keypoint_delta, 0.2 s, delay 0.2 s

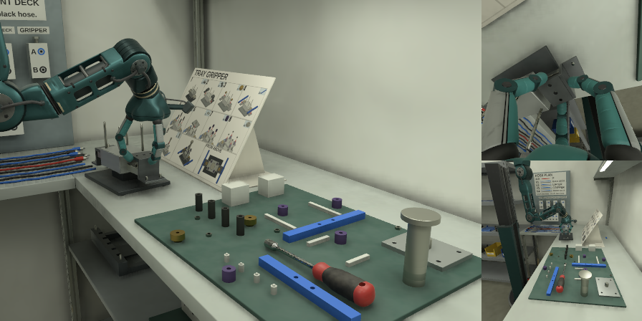R -219 272 1067, -8 99 7, -33 4 -94, 46, tips 0 -35 152, 17 10 151, -34 20 151. Base. Camera 361, 0 26 97, 100 0 0

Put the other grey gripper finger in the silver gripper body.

R496502502495501485505500514t499516495i493496497m517483493 B500500500
